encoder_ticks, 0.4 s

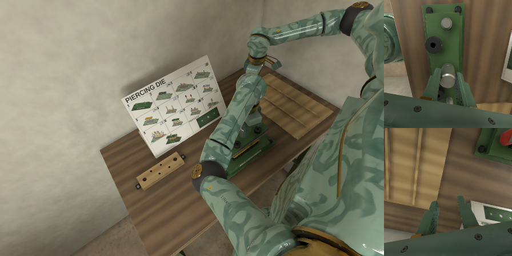R joints 88 66 -96 102 -124 95 -2, 445 -367 155, 0 0 -100, -19 98 0, 35. L joints 61 -13 -71 84 106 -141 -161, 351 -131 154, 1 0 -100, 86 -51 1, 26. Torso joints 389. Base. Camera 156 298 779, 46 -41 -79, -77 -63 -12
3047,2796,961,3214,636,3127,2026,35,2739,1896,1237,3005,3253,443,211,26,389,0,0,2048

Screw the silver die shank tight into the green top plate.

3047,2796,961,3213,636,3126,2026,35,2773,1905,1209,3001,3264,497,435,41,389,0,0,2048
